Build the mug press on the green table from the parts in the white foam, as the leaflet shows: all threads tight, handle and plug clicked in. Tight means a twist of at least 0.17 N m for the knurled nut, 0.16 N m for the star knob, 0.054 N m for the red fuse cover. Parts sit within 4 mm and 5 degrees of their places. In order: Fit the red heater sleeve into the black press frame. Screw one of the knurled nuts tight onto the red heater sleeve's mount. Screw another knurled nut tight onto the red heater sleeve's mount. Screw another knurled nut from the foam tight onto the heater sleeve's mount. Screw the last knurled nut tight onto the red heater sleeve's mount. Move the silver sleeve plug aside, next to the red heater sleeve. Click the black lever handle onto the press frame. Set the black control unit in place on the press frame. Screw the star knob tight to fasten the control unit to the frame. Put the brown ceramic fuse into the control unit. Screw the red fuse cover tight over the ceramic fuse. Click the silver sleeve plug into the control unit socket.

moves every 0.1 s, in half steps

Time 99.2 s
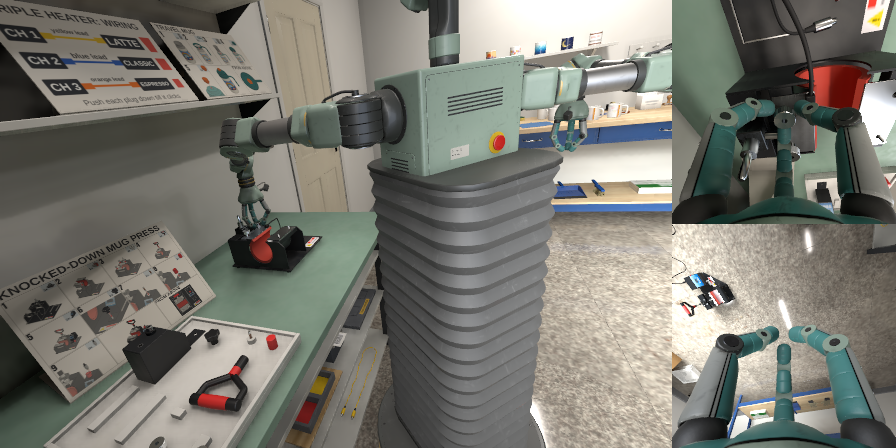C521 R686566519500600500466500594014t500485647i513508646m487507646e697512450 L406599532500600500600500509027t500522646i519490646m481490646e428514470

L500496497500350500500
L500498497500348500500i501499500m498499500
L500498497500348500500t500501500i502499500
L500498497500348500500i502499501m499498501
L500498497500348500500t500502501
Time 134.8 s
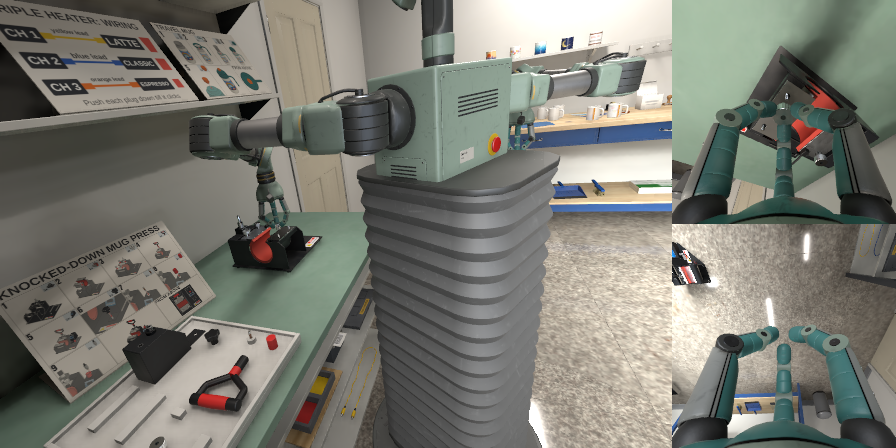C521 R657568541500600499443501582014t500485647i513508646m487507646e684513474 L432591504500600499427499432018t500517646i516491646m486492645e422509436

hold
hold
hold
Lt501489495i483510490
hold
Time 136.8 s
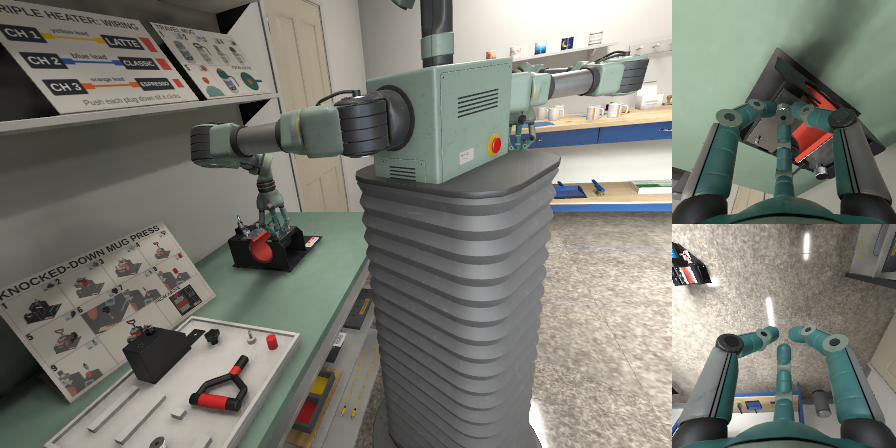C521 R656566538500600500443500582014t500485647i513508646m487507646e684513474 L431598502500600500427500432018t500517646i515492646m486492645e422513437

Lt501489495m514506493
hold
hold
L500504497500546500500
L501504496500592500500
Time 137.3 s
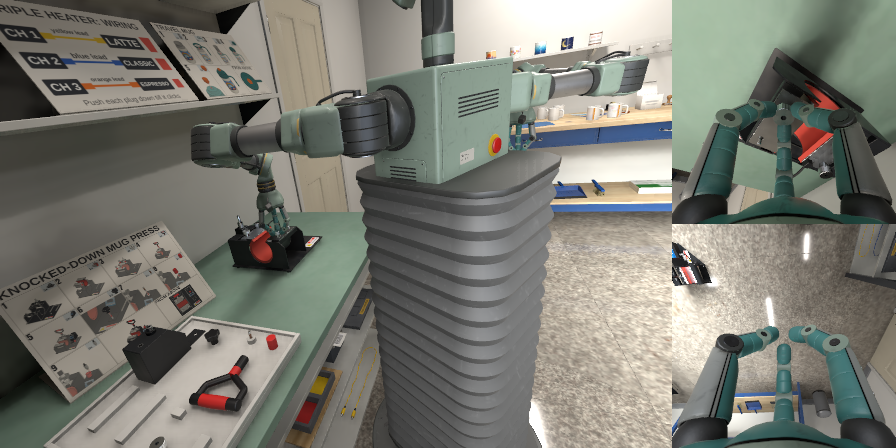C521 R656566538500600500443500582014t500485647i513508646m487507646e684513474 L431598502500600500419500442018t500517646i515491646m486492645e423513437

L501504496500626500500
L500504497500638500500
L498504496500642500500
R498496496 L498504496500644500500
L498504496500644500500
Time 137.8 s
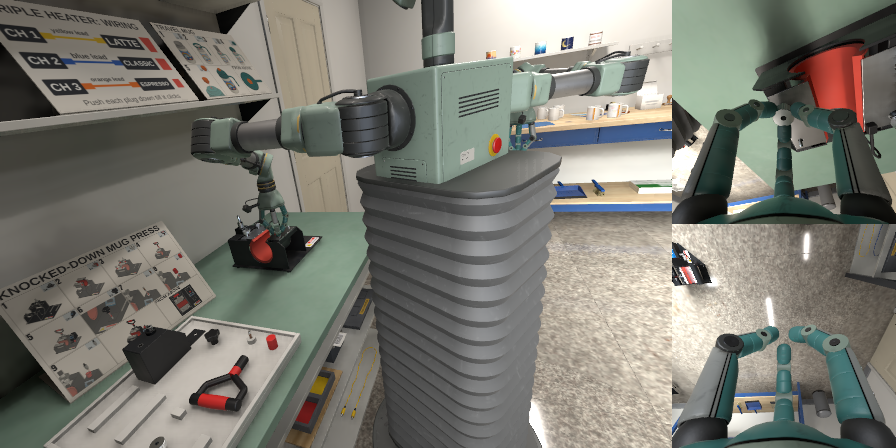C521 R656566538500600500443500582014t500485647i513508646m487507646e684513474 L431598502500600500407500536018t500517646i515491646m486492645e423511438

L498504496500644500500
L498504496500644500500
L498504496500644500500
L498504496501642501500
L498504496501642501500e505486510
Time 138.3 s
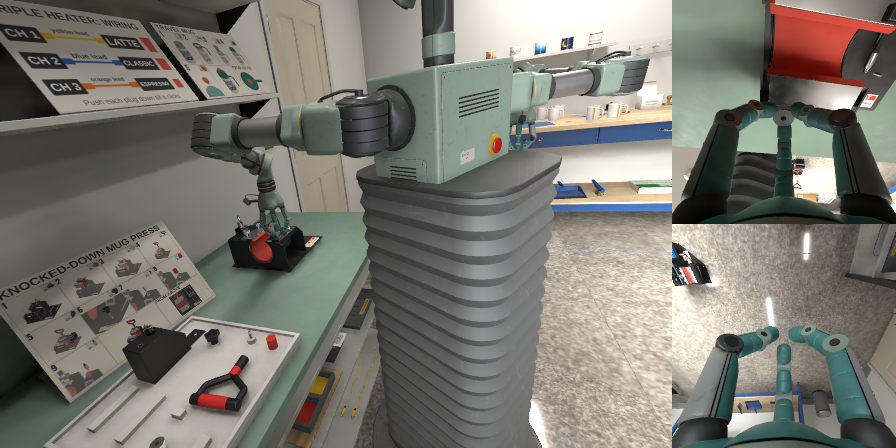C521 R656566538500600500443500582014t500485647i513508646m487507646e684513474 L431598502500600500483500599018t500517646i515491646m485492645e424508439

L498504496500642500500
L497504497500644500500
L497504497500644500500
L497504497500644500500
L499504499500644500500t501489495i484512490
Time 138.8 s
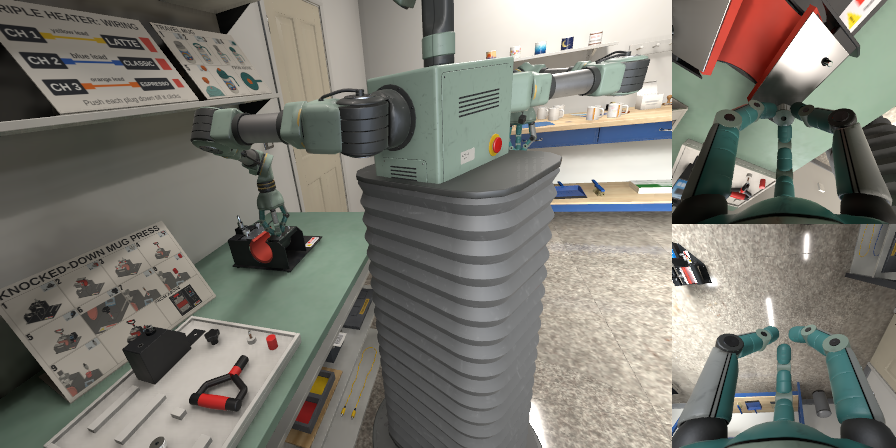C521 R656566538500600500443500582014t500485647i513508646m487507646e684512474 L431598502500600500576500565018t500517646i514491645m485492645e424505440

L499504499500644500500
L499502499500644500500
L499502499500644500500
L499502499500642500500
L499502499500642500500
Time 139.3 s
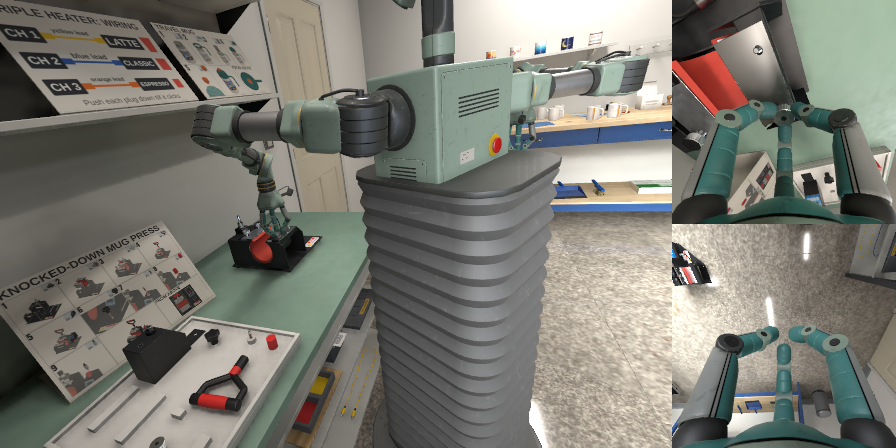C521 R656566538500600500443500582014t500485647i513508646m487507646e684513474 L431598502500600499595500468018t500517646i515491645m485493645e425504441

L500502497503644500500
L500502497501636499500
L500502497500598500500
L500502497500554500500
Lt501489494m515504493
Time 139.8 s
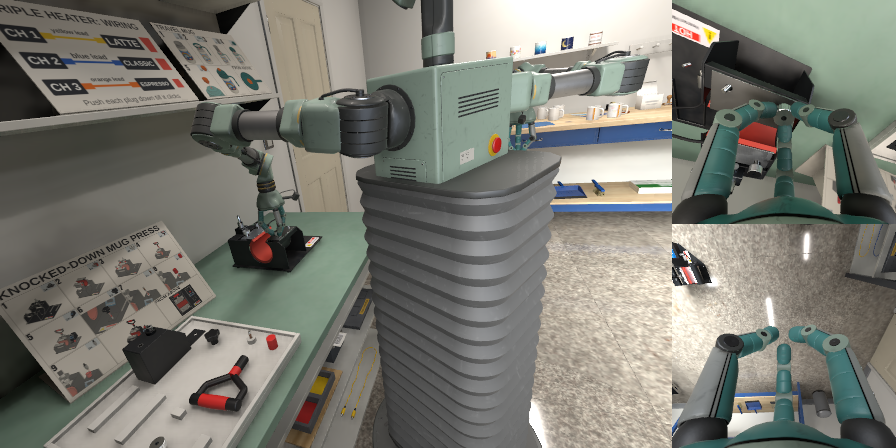C521 R656566538500600500443500582014t500485647i513508646m487507646e684512474 L431598502500600500549500413018t500517646i515491645m485493645e425503442

hold
hold
hold
L501502499500498500500t500494498i491506496m508502497
L501502499500488500500t500500501i499500500m500500501
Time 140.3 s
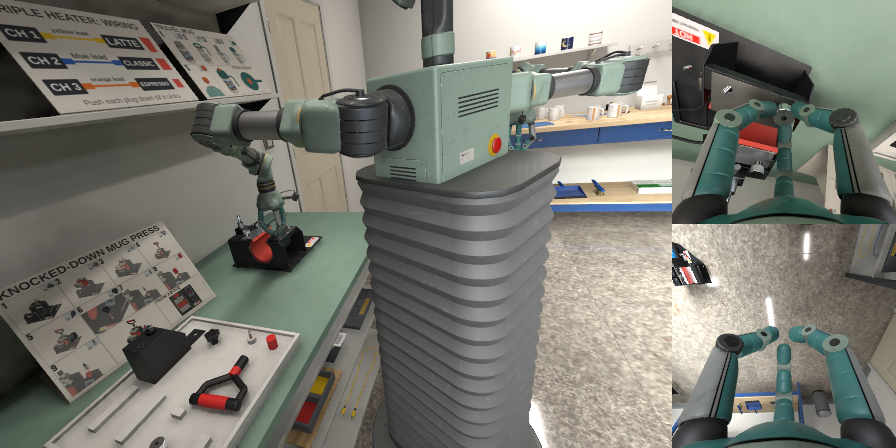C521 R656566538500600500443500582014t500485647i513508646m487507646e684512474 L431598502500600500549500413018t500518646i515492646m485492645e425503442

L501502499500448500500t500501500i501499500m499499500
L500504497500402500500t500502500i502498500m498499500
L500504497500368500500t500503499i503498499m497498499e500506500
L500500497501354499500i503498500
L500496497501350499500m498499500
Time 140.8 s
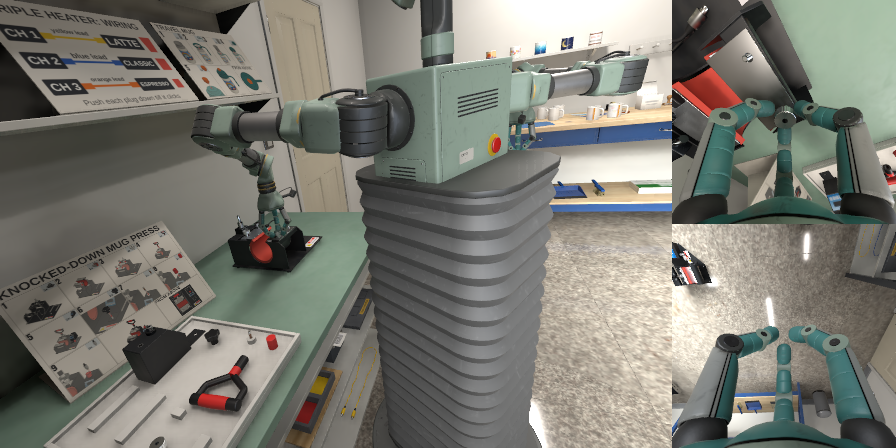C521 R656566538500600500443500582014t500485647i513508646m487507646e684512474 L431599502500600500596500471026t500522645i518489645m482490645e425504442

L501496496500348500500t500502500i502499500m498499500
L500496494500348500500i502499501m498499501
L500498497500348500500t500502501m498498501
L500498497500348500500i502499501e500506500
L500498497500348500500m499499501
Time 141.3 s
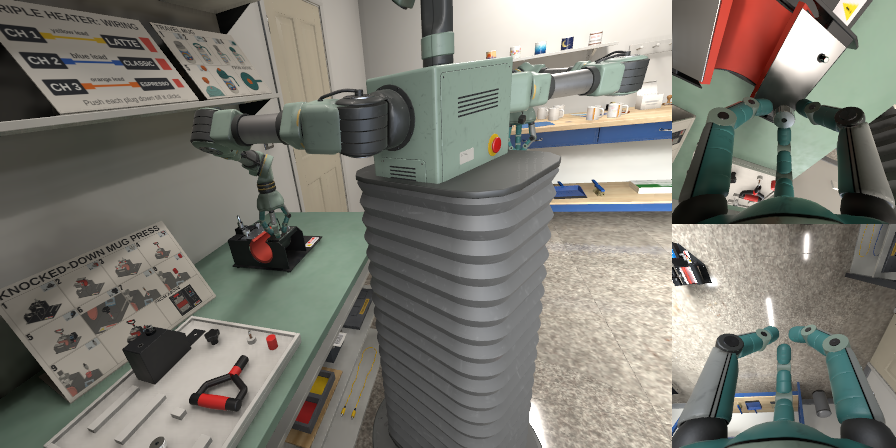C521 R656566538500600500443500582014t500485647i513508646m487507646e684513473 L431599502500600500569500573032t500524646i521488646m479488646e424506441

L500498497500348500500t500501500
L500496497500348500500t500501500
L500498497500348500500
L500498497500348500500
L500498497500348500500
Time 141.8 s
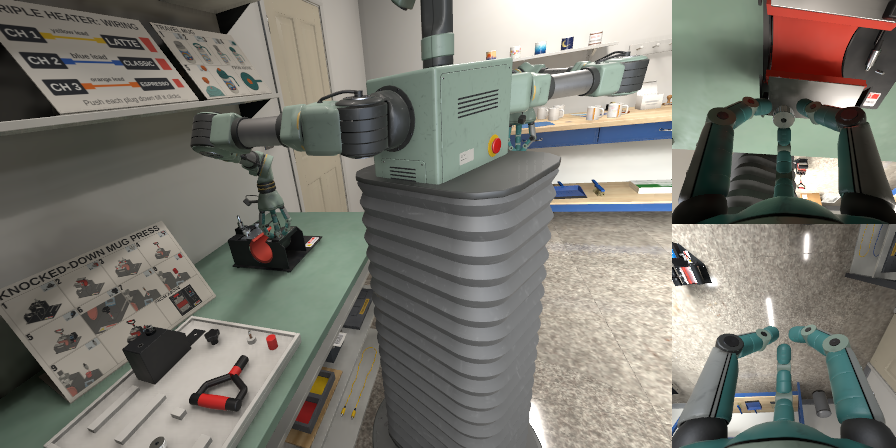C521 R656566538500600500443500582014t500485647i513508646m487507646e684513473 L431599502500600500466500594033t500525646i521488647m479488647e424508440

L500498497500348500500
L500498497500348500500
L500498497500348500500
L500498497500348500500e499512499
L500498497500350500500
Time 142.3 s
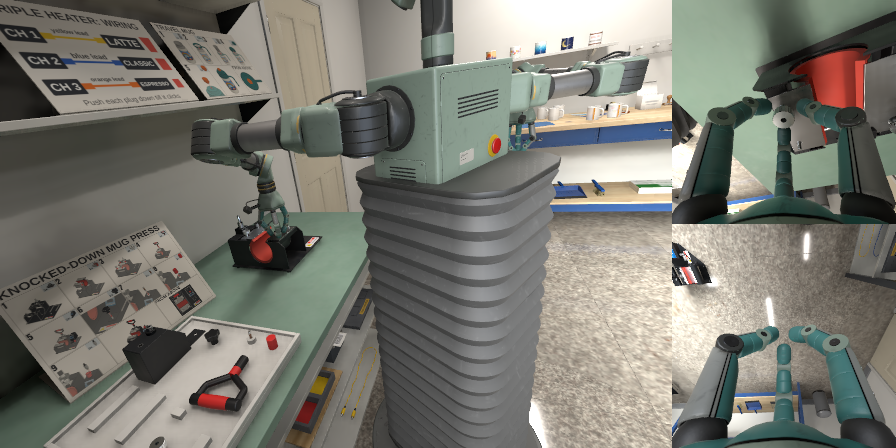C521 R656566538500600500443500582014t500485647i513508646m487507646e684513473 L431599502500600500401500511033t500525646i521488647m479488647e423511438

L500496497500350500500
L500498497500348500500
L500498497500348500500
L500498497500348500500
L498498496500348500500
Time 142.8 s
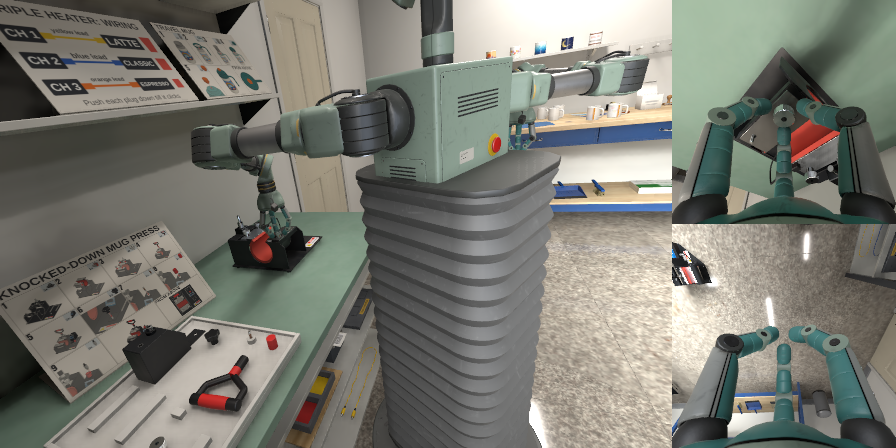C521 R656566538500600500443500582014t500485647i513508646m487507646e684512473 L431599502500600500445500417033t500525646i521488647m479488647e423515437

L498498496500356500500
L500498497500398500500e500510497
L500498497500444500500
hold
hold
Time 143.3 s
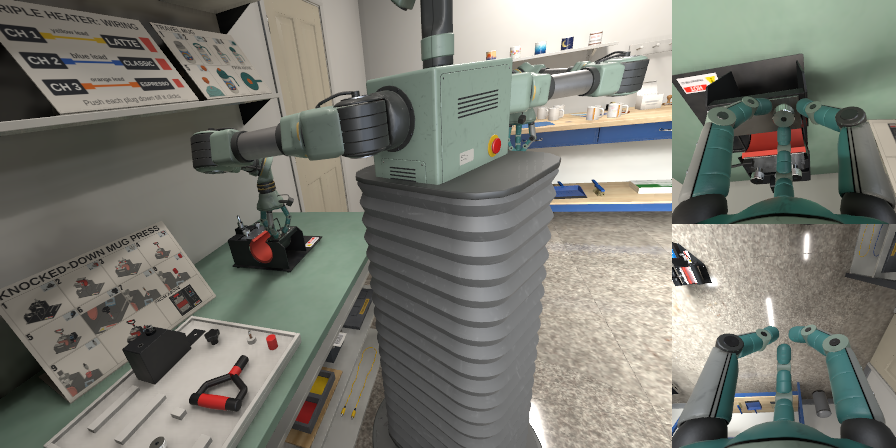C521 R656566538500600500443500582014t500485647i513508646m487507646e684513473 L431599502500600500498500400033t500525646i521488647m479488647e422517436

hold
hold
L500498497500502500500t500492500i493504500m508504500
L500498497500512500500t500489500i490506500m510506500
L500498497500554500500t500489500
L500498497503600500500t500498499i496502498m504502498
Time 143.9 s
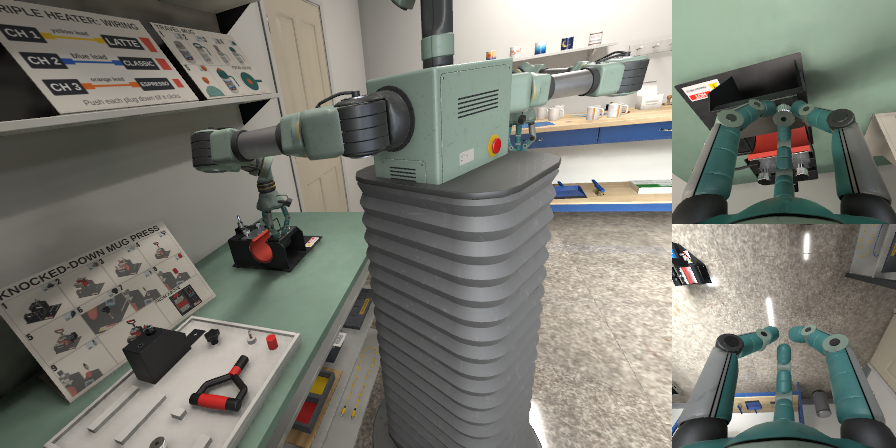C521 R656566538500600500443500582014t500485647i513508646m487507646e684513473 L431598502500600499482499402020t500518648i516490648m485492648e422516436

L500500497503632500500t500493495i490506493m510505493
L500500497500646500500t500489493i486510490m515507490
L500498497500650500500t500488493i485511490m516508490
L500496497500652500500m517507491
L500496497500652500500
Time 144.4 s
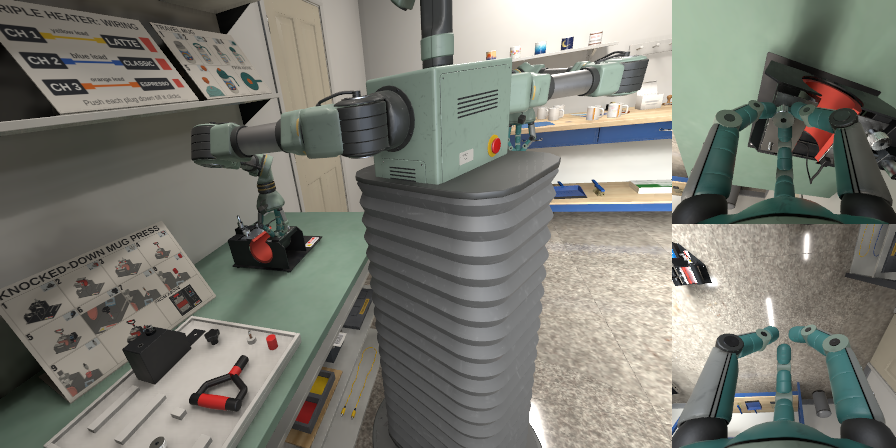C521 R656566538500600500443500582014t500485647i513508646m487507646e684513473 L431599502500600500405500467018t500517645i515490646m485493646e423513437

L500494497501652501500t500489495i486511491e506476514
L500494497501652501500
L500496497501652501500
L500496497500652500500
L500496497500652500500
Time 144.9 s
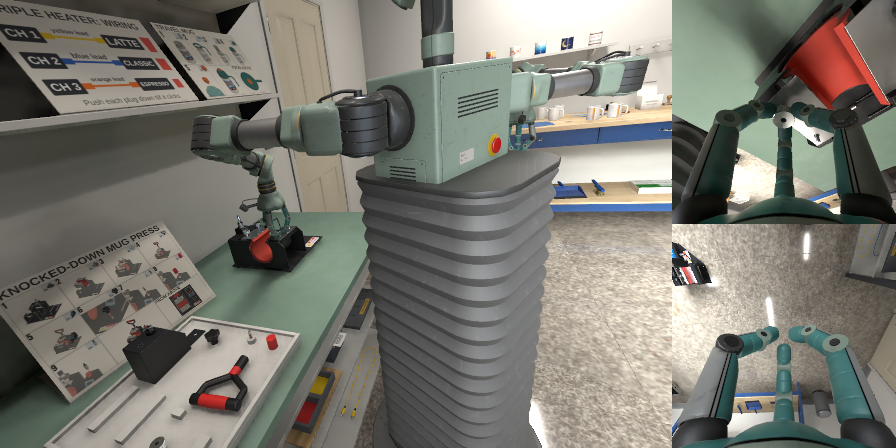C521 R656566538500600500443500582014t500485647i513508646m487507646e684513473 L431599502500600500421500562018t500517645i515490646m485493646e423509439

L498496496500652500500i486512491m517506491
L498494496500652500500
L497494497501652501500
L499496499501652501500
L499496499501652499500
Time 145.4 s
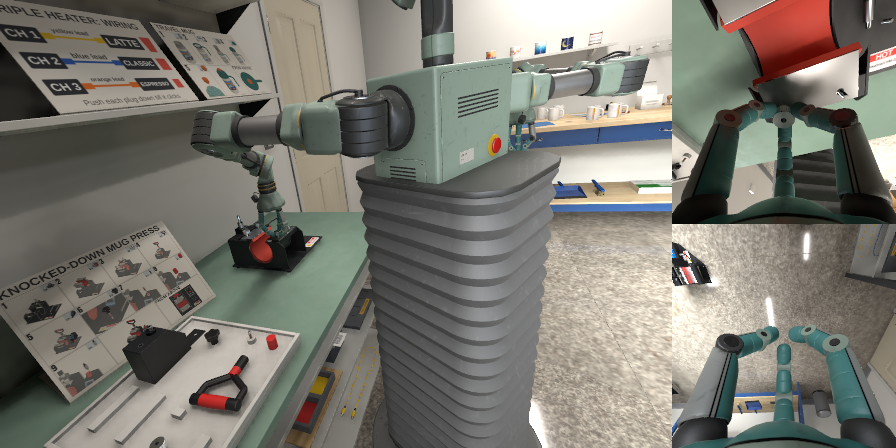C521 R656566538500600500443500582014t500485647i513508646m487507646e684513473 L431599502500600500530500595018t500518645i515491646m485493646e424507440

L499494499500652500500
L499494499500652500500i487513491m517505491
L499494499501652501500
L499494499501654499500
L499494499501654499500
